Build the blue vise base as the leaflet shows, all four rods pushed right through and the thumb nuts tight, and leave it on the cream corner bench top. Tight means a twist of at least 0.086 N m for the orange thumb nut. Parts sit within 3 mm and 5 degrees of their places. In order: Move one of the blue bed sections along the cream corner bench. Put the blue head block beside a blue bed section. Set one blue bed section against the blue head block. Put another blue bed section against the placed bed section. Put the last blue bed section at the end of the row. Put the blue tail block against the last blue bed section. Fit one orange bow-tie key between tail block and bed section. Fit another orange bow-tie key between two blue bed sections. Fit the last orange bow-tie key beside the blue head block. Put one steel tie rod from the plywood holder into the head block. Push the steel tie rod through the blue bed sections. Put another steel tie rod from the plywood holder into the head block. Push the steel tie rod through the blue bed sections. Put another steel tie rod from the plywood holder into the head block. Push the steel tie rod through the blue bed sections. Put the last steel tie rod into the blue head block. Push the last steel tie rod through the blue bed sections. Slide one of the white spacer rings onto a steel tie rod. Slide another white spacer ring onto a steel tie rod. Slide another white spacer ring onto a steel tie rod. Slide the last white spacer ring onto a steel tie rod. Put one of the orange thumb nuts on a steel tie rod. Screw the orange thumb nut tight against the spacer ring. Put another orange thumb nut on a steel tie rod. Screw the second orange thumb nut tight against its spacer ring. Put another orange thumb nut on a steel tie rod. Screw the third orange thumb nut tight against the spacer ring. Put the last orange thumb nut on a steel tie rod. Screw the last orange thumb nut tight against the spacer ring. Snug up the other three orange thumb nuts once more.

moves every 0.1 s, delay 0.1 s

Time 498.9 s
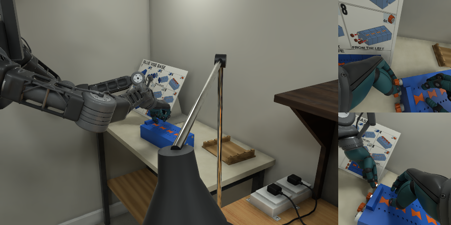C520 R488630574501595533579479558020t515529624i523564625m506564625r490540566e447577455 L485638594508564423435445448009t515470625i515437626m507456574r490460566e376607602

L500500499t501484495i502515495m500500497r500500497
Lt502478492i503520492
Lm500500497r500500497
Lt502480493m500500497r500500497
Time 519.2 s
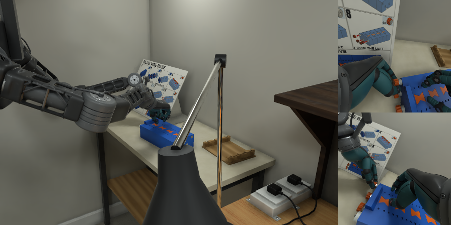C520 R488630574501595533579479558020t515529624i523564625m506564625r490540566e447577455 L485638594513568428431453444009t515471624i515436626m507457574r490460566e372610603

Lt501491497i502510496m500500498r500500498
Lt502483495i503517494m500500497r500500497
Lt502481494i503518494m500500497r500500497
Li502518494m500500497r500500497
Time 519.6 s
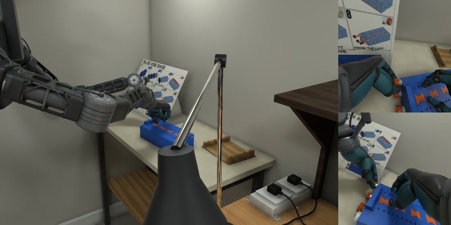C520 R488630574501595533579479558020t515529624i523564625m506564625r490540566e447577455 L485638594513568428431454444007t516469624i516438625m507457571r490460563e372610603

L500500500500500499500m500500497r500500497
L499500499504500495500m500500497r500500497
L498499499508500490500m500500497r500500497
L498499499510500488500
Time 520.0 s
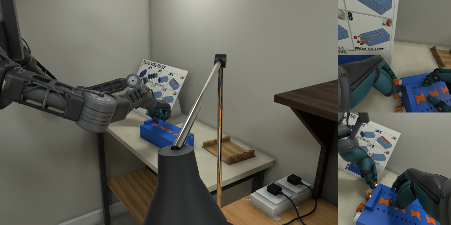C520 R488630574501595533579479558020t515529624i523564625m506564625r490540566e447577455 L485638593518571432428463442007t516469624i515438625m507456567r490460559e369612603

L498499499511500487500i503518493m500500497r500499498
L499499499511500487500
L499500499511500487500
L499500499510500487500t499484495i503519493m500499498r500499499
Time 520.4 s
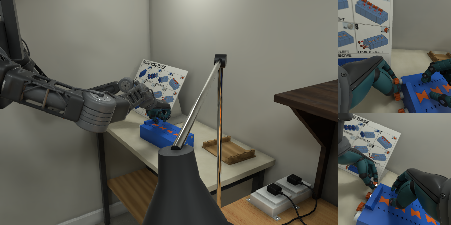C520 R488630574501595533579479558020t515529624i523564625m506564625r490540566e447577455 L485638593530576442423483438006t517468623i515438625m507456565r490459557e362615602

L498500498510500487500
L499500499508499490500
L500500499505499493500t497486495i504521492r499499499
L500499499504500495500
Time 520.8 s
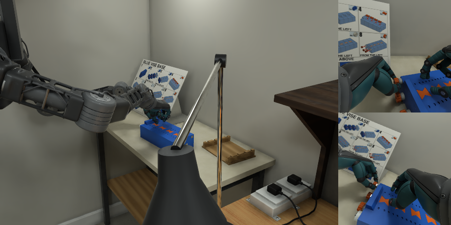C520 R488630574501595533579479558020t515529624i523564625m506564625r490540566e447577455 L484638593543577452423504437005t519466623i515437626m507455563r490458557e355619600

L500500500499500501500
L501500501
hold
hold
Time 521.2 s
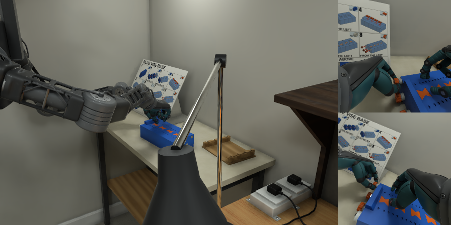C520 R488630574501595533579479558020t515529624i523564625m506564625r490540566e447577455 L485638593543577452423503437006t518467623i516437626m507455563r489457556e355619600

hold
Lt498492498i502513496
Lt499499500i500502500
Lt500502500i500498500
Lt500504500i500497500
Li500497500
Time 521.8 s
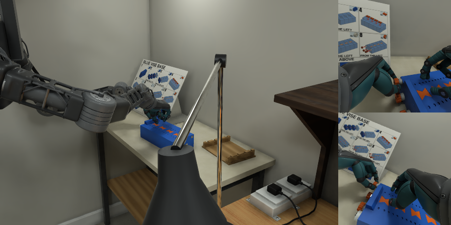C520 R488630574501595533579479558020t515529624i523564625m506564625r490540566e447577455 L485638593543576452423503437010t518469623i516434626m507455563r489457556e355619600

Li500498500
Lt499501500i500498499m500501504r500501504
Lt498502501m500501507r500501505
Lt498502501i499499500m500501507r501501505
Lt498502501i499500500m499500506r501501505
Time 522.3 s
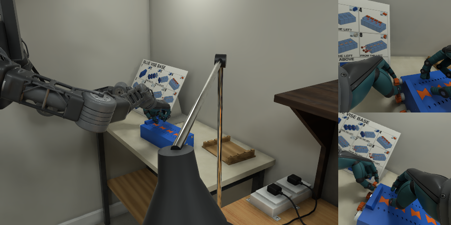C520 R488630574501595533579479558020t515529624i523564625m506564625r490540566e447577455 L485638593543577452423503437013t516472624i516432625m507457568r489458560e355619600

Lm499501503r500501505
Lm500500502r500501504
Lm500499502
hold
